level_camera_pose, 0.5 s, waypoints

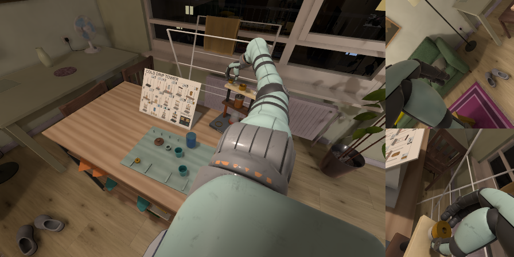R 203 415 755, 0 100 1, -55 -1 83, 26, tips 13 20 105, 20 59 105, 5 58 105. L -562 172 -152, 0 100 0, 89 0 -45, 81, tips 13 10 103, 18 -89 104, 3 -90 105. Base. Head -63 46. Camera 699, 0 72 69, 100 0 0
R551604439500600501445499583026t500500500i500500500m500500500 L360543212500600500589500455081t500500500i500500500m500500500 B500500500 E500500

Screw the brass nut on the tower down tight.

R551604439500600501445499583007t501513497i499494499m500494498
